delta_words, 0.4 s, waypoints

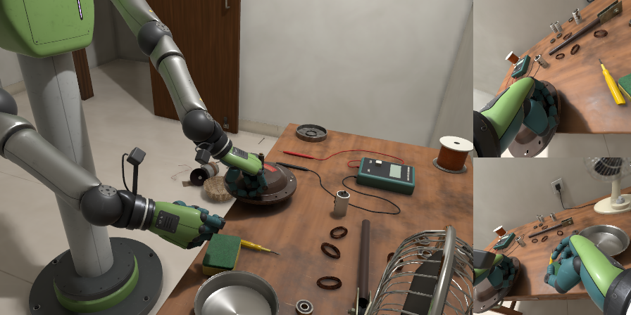R -42 497 618, 53 51 68, 80 -3 -60, 5, tips 18 33 107, 18 61 108, 6 44 74, -10 40 66, -22 39 59. L 39 555 768, 9 100 0, -99 9 4, 0, tips 18 -35 106, 19 -54 108, 6 -43 72, -10 -40 64, -21 -39 58. Camera 1318, 1 50 87, 100 -1 0

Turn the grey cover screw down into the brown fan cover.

R right 0 open 1t500499500i500500500m500500500r500500500l500500500 L near 1 cw 17 open 1t500495498i501507497m500500495r500499496l500499497
